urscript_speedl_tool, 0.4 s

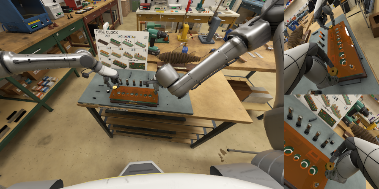R 84 466 426, 1 100 0, 0 0 100, 13, tips 15 30 134, 17 71 135, 7 49 67, -11 47 59. L -178 466 457, -2 100 0, -98 -2 -19, 15, tips 15 -29 134, 17 -72 135, 7 -48 68, -11 -46 61. Base. Head -4 50. Camera 554, 0 77 64, 100 0 0

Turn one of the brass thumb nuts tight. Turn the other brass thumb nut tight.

speedl(in_tool([-0.003, 0.001, 0.001, -0.01, -0.01, -1.43]), a=5) # right
rq_move(218) # right
set_thumb([0.000, -0.004, 0.000]) # right
set_index([0.000, -0.001, 0.002]) # right
set_middle([0.000, -0.003, 0.008]) # right
set_ring([0.000, -0.006, 0.007]) # right
speedl(in_tool([0.002, -0.002, 0.001, 0.00, 0.02, -1.42]), a=5) # left
rq_move(216) # left
set_thumb([0.000, 0.000, 0.000]) # left
set_index([0.000, 0.000, 0.000]) # left
set_middle([0.000, -0.001, 0.013]) # left
set_ring([0.000, 0.003, 0.015]) # left
set_base([0.000, 0.000, 0.000])
set_head([0.00, 0.00])
